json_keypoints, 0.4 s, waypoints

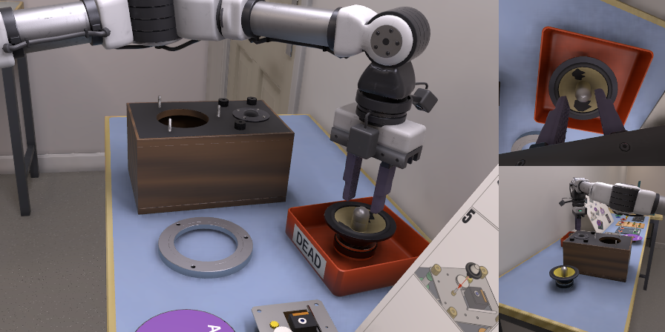R 785 -321 91, 1 0 -100, 28 -96 0, 35. Base. Camera 303 -763 433, 49 75 -44, 86 -51 8
{"arm": {"points": [783.8, -321.8, 210.7, 777.6, -295.0, 90.8, 792.9, -347.5, 90.7]}, "base": [0.0, 0.0, 0.000]}

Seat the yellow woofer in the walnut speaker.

{"arm": {"points": [783.8, -271.3, 284.3, 777.2, -244.6, 164.3, 793.5, -296.8, 164.2]}}
